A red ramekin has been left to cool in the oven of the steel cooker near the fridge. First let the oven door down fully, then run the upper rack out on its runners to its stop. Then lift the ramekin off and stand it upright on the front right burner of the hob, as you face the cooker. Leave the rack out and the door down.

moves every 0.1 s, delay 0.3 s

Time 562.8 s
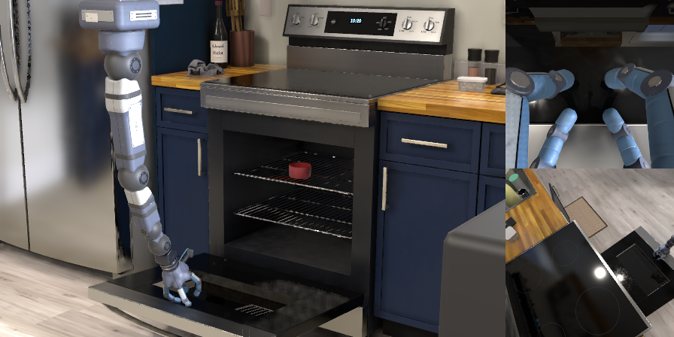C513 R442765907530587540519535409047t500468647i532500647m500531646r469500646e407650861

R499510498m497507503e494514492
Rm495511505r489505505
Rm495514507r486505506
Rm494516507r484506506
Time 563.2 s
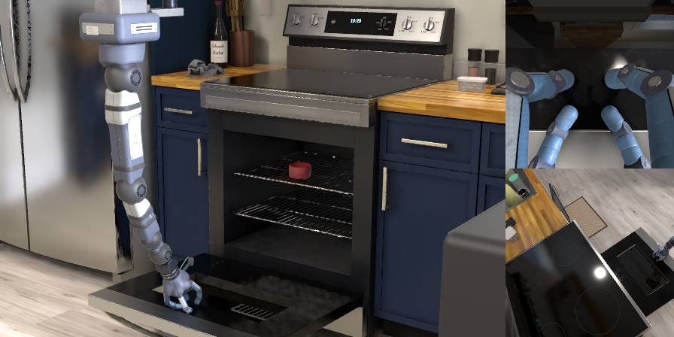C513 R442770908530587540519536409040t500468647i532500647m504524642r476495643e404657857

Rm493518508r482507507
Rm493521508r481507507
R499508499m492523508r479508507
R499511499m491524507r478509507
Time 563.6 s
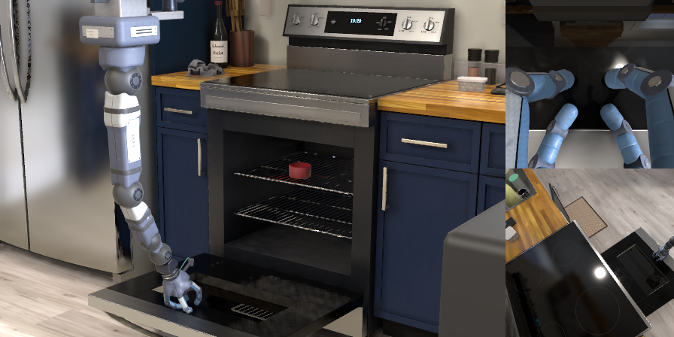C513 R442770907530587540519535408039t500468646i532500647m504523643r476494643e403658856

R500500500m490526507r476509507
R501500501500500500500t500501500m490528508r475510508
Rm492525505r477509505
Rm494524505
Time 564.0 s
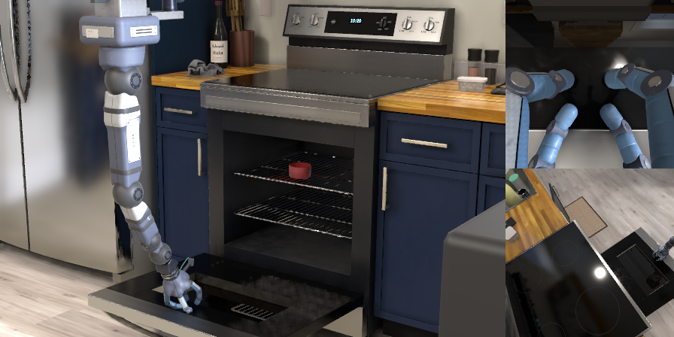C513 R443769908530587540519535408043t500468646i532500647m500527645r472498645e402658854

R497507496m494524505r478507504
Rm495524504
R497507495t500498500i501500499m496525504r477506504
R499499498500500500500t500497500i502500500m497527504r476505504
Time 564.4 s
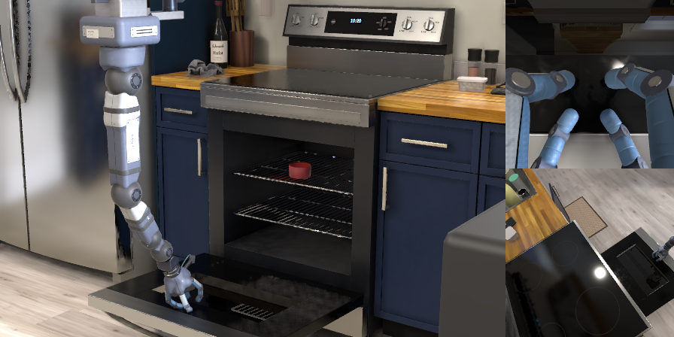C513 R443768909530587540519535409045t500469646i532500647m497530646r469502647e402658854

R502489502501500499500m498527503r475504503
R507477509503500498500m499522502
R513465518504500497500m500510500r492502499
R519459526505500496500m504486498r513495498
R521460529505500496500m505479497r519494497
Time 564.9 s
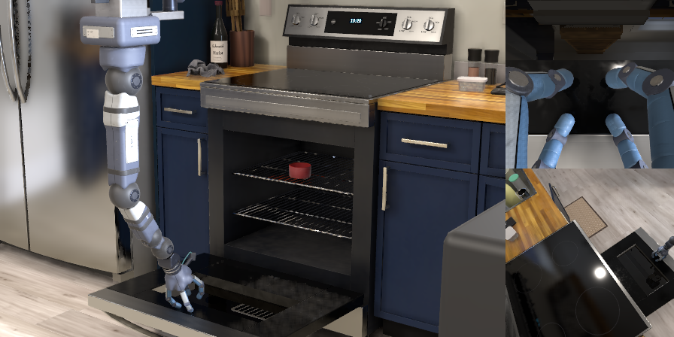C513 R444764910531586540520536409069t500466646i533500647m495552650r450506650e399658850

R521461529505500497500m504480497r518494497
R521461529505500497500
R522462529505500496500m501495499
R522462529505500496500
